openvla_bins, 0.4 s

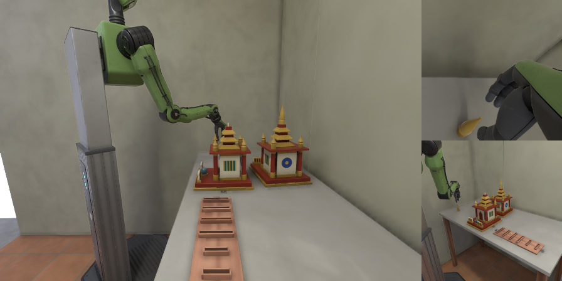R 66 -13 1273, 2 98 19, 66 -16 73, 40, tips 15 20 124, 24 74 125, 6 74 125, -10 40 66. Base. Camera 354, -3 -98 -19

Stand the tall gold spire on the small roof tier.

128 132 129 128 127 128 104 128 128 128 128 128 128 128 128 128 128 128 128 128 128 128
